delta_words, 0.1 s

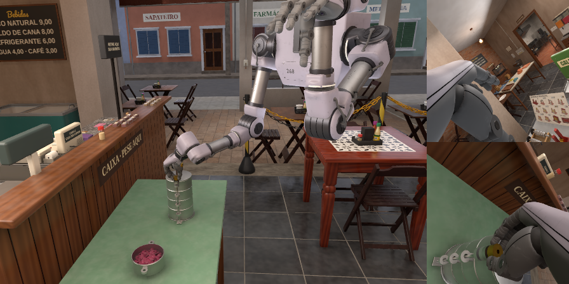R -185 578 1261, 14 95 27, -89 0 46, 17, tips 15 31 123, 22 63 125, 5 63 125, -11 40 59, -27 38 55. L 151 13 627, -41 82 -40, 62 57 54, 96, tips 15 12 123, 26 -105 124, 5 -106 125, -16 -106 122, -40 -102 103. Base. Camera 1601, -1 31 95, 100 3 0

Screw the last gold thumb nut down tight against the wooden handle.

R left 1 up 1 away 1 cw 15 close 15t503519493i499491497m500489496r500501498l500501499 L right 0 tipaway 0 B500500500
